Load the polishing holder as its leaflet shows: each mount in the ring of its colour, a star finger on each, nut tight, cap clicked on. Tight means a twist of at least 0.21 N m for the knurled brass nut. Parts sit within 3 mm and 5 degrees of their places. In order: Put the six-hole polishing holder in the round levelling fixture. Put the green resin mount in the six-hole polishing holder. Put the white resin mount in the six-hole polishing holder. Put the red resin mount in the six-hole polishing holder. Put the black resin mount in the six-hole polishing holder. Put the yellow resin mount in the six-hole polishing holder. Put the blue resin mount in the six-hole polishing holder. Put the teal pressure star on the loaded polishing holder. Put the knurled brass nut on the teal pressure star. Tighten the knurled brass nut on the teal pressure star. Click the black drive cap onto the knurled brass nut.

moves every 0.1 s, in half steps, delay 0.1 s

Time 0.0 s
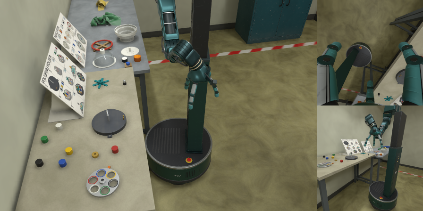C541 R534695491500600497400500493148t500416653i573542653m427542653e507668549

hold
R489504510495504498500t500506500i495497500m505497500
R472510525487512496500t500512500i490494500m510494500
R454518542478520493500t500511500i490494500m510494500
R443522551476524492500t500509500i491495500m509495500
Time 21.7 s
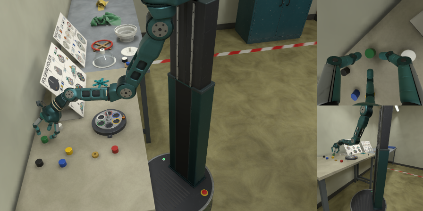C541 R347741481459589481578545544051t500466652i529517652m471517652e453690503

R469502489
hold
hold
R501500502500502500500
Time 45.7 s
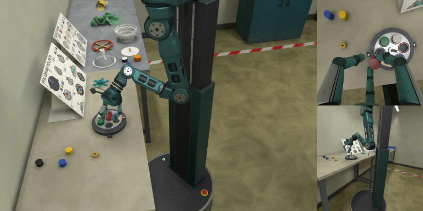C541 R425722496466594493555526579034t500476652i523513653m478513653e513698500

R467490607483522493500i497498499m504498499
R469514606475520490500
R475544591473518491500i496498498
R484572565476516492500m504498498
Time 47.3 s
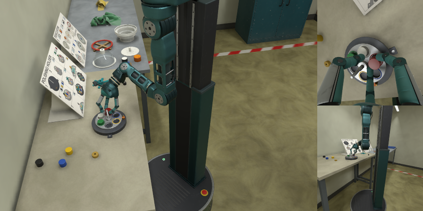C541 R417740521470593477571537559033t500476652i522513653m478513652e497700502

R500510500i493496497
R500510500i493496497m507496498
R502514499
R502512499m507496498
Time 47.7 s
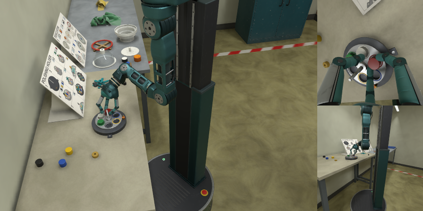C541 R417742521471593477571537560033t500476652i522513653m478513653e497700502

R502506499
Ri492495497
hold
Rm508496497
Rt500494500i497498497m502499497
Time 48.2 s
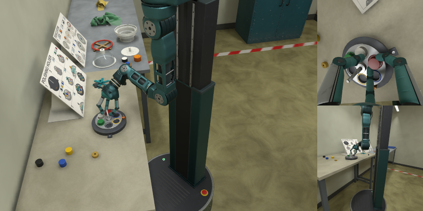C541 R417743521470593477571537560033t500476652i522513653m478513653e497700502

Rt500492500i500500497m499500497
Ri501501497m498501498
Ri502501498m498501499
R500500500i502501500m497502500
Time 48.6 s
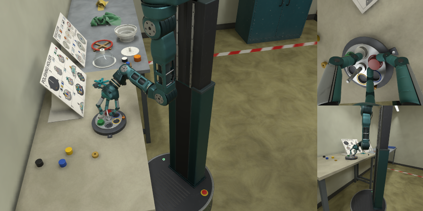C541 R417743521470593477571537560040t500469652i523513650m477513651e497700502

Ri503501501m497502501
R500488500i503502502m497502502
R500466500
R491444500503498501500
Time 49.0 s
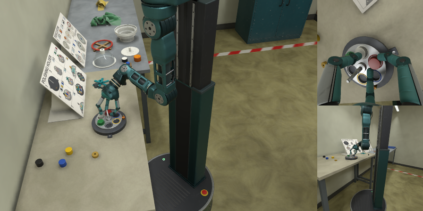C541 R418741521470593477571537559045t500468652i526515651m473515652e497700502

R476432497508494503500
R454438490516488505500
R433458483524482508500
R419478474528478511500
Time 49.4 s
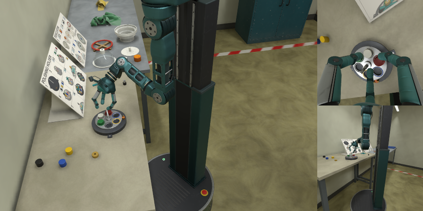C541 R411729519469594483567534566046t500468652i527516652m473516652e492700506

R416490467531476511500
R416496460529474512500
R418502454527474513500
R418506445522472511500
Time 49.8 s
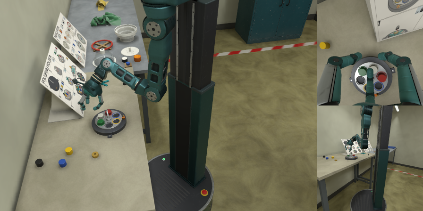C541 R396727514465593496554524581046t500468652i527516652m473516652e484700508

R417508439516468510500
R418510432510466506500
R422512426507466505500
R426514421505466506500
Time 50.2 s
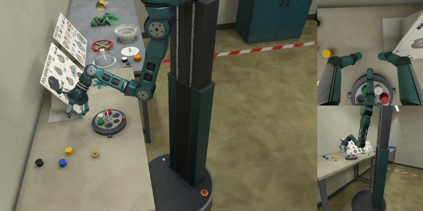C541 R379729501459591499533516593046t500468652i527516652m473516652e471697508

R433514417505466506500
R438514413507466505500
R442516408507464505500
R449516409511466508500
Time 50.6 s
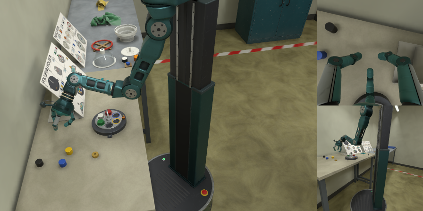C541 R363732481457590493506511599046t500468652i527516652m473516652e453690503

R455516411515470512500
R462516412522474516500
R466514412525476519500
R472514413530478519500
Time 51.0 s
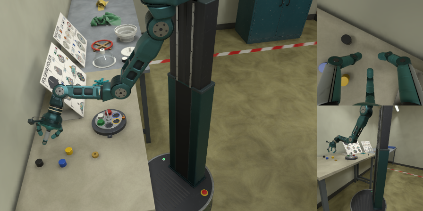C541 R355735465452587494487500599046t500468652i527516652m473516652e446686497

R473516417531480516500
R478520426530484514500
R486522442525488510500
R493518463517492507500
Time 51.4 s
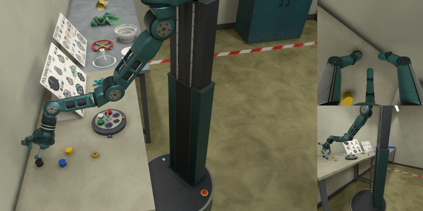C541 R349738448442581504475477594046t500468652i527516652m473516652e440679485

R497508486
R501502497501498502500
hold
hold
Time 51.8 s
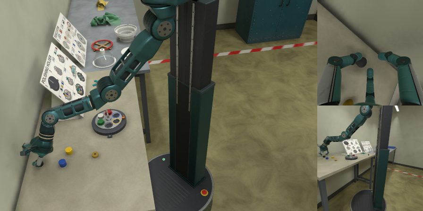C541 R348741444439579508472469591046t500468652i527516652m473516652e438675481

R499506503t500498500i502501501m498501500
R500516500
R500522500
R500524500
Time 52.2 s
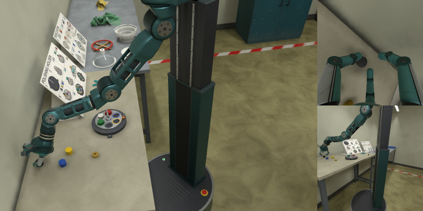C541 R348743444439579508472469591050t500467652i528516653m471517653e437675481

R501524502
R501518502
hold
R500502500
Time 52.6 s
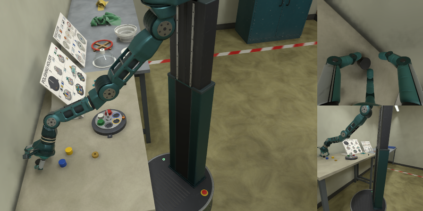C541 R349747444439579508472469591050t500466652i529517653m471517653e436673480

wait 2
R500500500t500503500i497498500m503499500
Rt500505500i495497500m504497500
hold
Rt500505500i495497500m504497500
